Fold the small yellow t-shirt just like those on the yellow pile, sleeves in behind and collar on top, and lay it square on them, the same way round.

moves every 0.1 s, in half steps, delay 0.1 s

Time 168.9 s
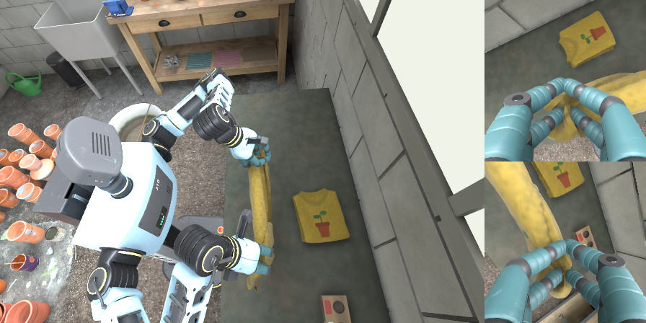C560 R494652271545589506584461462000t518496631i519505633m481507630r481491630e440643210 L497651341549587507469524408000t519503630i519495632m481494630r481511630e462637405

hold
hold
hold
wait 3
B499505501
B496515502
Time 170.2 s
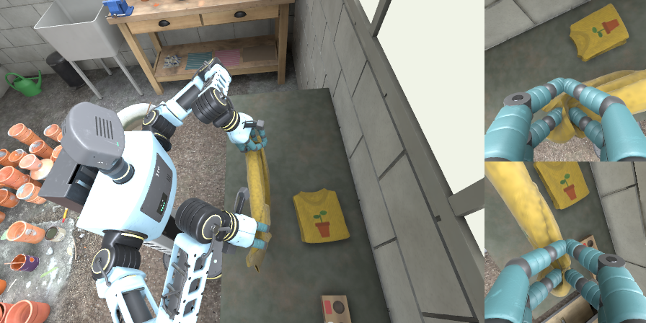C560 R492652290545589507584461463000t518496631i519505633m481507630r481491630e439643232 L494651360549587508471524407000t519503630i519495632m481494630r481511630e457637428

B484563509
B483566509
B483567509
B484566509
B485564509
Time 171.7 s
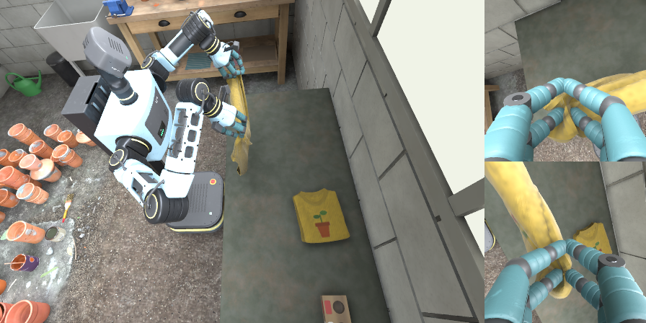C560 R481652366544589510586461469000t518496631i519505633m481507630r481491630e432644301 L478651436548587511477524406000t519503630i519495632m481494630r481511630e438637498

hold
hold
hold
hold
hold
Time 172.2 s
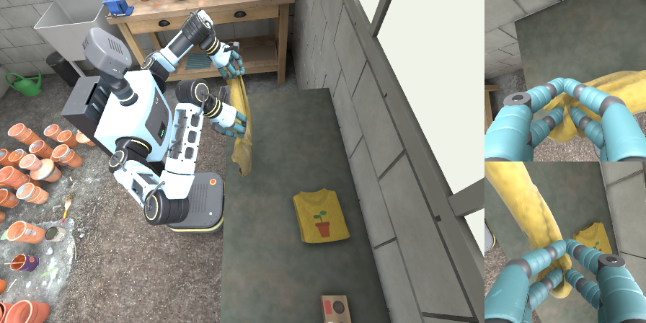C560 R481652367544589510586461469000t518496631i519505633m481507630r481491630e432643302 L478651437548587511477524406000t519503630i519495632m481494630r481511630e438637498

hold
hold
hold
hold
hold
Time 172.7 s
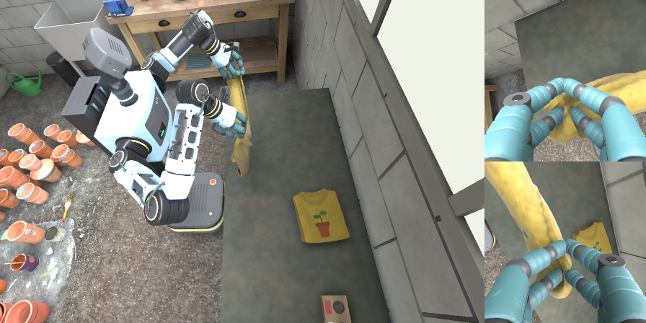C560 R481652367544589510586461469000t518496631i519505633m481507630r481491630e432643302 L478651436548587511477524406000t519503630i519495632m481494630r481511630e438637498

hold
hold
hold
hold
hold
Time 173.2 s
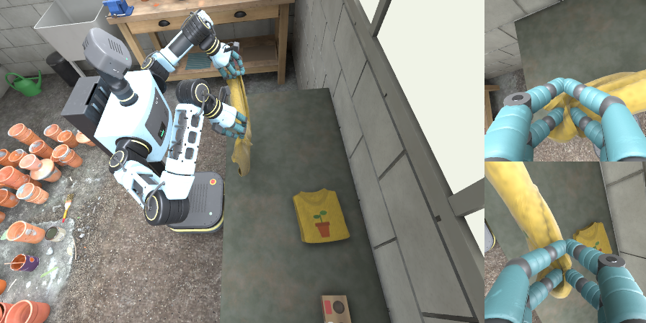C560 R481652367544589510586461469000t518496631i519505633m481507630r481491630e432643302 L478651436548587511477524406000t519503630i519495632m481494630r481511630e438637498

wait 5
R496498501 L496498503
R494498503 L493498505e491492509
R489498507 L491498509500502502500e486490512
R483500510498502502500e497488504 L488500513e483490518
R478500515e496482503 L483500518497502504500e481494522
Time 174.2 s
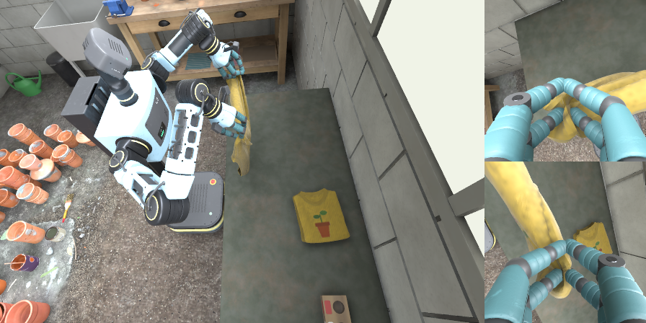C560 R480652367544589510586461469000t518496631i519505633m481507630r481491630e432643302 L478651437548587510476524406000t519503630i519495632m481494630r481511630e436635500

R473500519498504502500e495476505 L479500523497502504500e478494529
R469500522498504502500e493474505 L474500529497504506500e471494534
R463500523497504504500e493470507 L471500532497504506500e465492538
R458502525497504506500e496472512 L467502536495506507500e458494541
R454502526497506506500e502476516 L465504538495506507500e454496544
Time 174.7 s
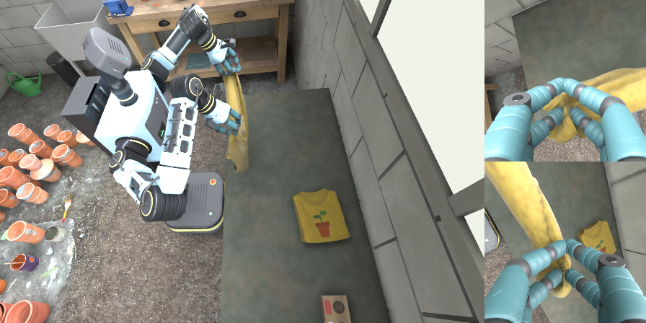C560 R474653371543590507586461467000t518496631i519505633m481507630r481491630e430637303 L473652443546589507473521406000t519503630i519495632m481494630r481511630e430634507

R452504530495506505500e500472518 L460506539495508509500e452500544
R450506530495506505500e496466518 L458508539495508509500e456508541
R450508530495506505500e495468520 L457508535494508511500e465514538
R448510527495506505500e493466519 L458510531494506511500m500538469
R450512524497506508500e492468517 L458516527496504512500
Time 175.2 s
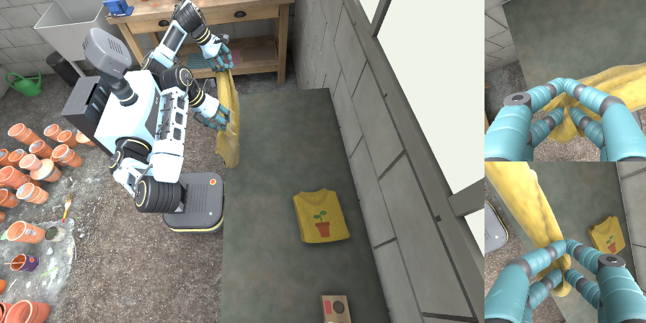C560 R464654378540592502586464464000t518496631i519505633m481507630r481491630e430630307 L465653451540592501467515407000t519503630i519495632m481494630r481511630e420635516

R451516522499504510500e494474515 L456522524500502514500r500460470
R451522520498502514500 L453532522502500516500
R449530519500502516500 L453540518502500516500
R451540518500500516500 L455546516500500516500
R453548516500500516500 L460550513500500514500
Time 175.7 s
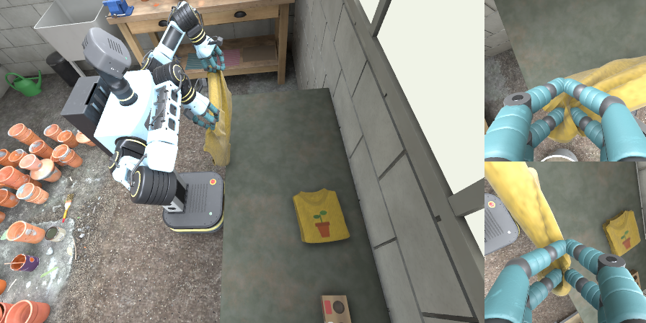C560 R453659382532595499588470463000t518496631i519505633m481506630r481491630e430627310 L455660456530595500465511407000t519503630i519495632m481494630r481512630e415640521

R460552513500500516500 L468552510500500514500
R468554510500500516500 L479554505500500514500
R481556506502500514500 L492556503500500514500
R494558501500500512500 L500560500500502512500
R504562499501500510500 L506562499501502508500
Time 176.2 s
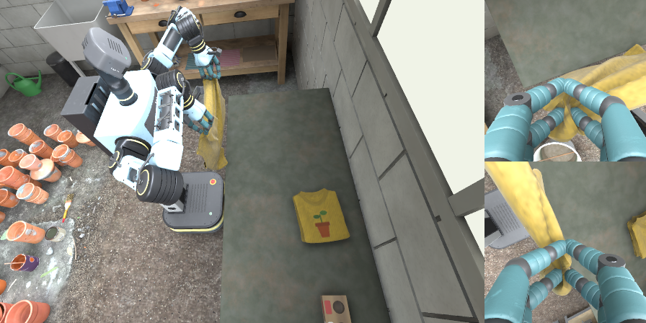C560 R446671385521598500591480463000t518496631i519505633m481506630r481490630e433631310 L450672457520598500464507407000t519503630i519495632m481494630r481512630e413645524

R508564497501500508500 L510562499501500508500
R512562498501500508500 L514556498501500506500
R516556498501500506500 L516548498
R520546499500500502500e506518497 L522538499500500498500
R525536497501500496500 L528530500499500494500
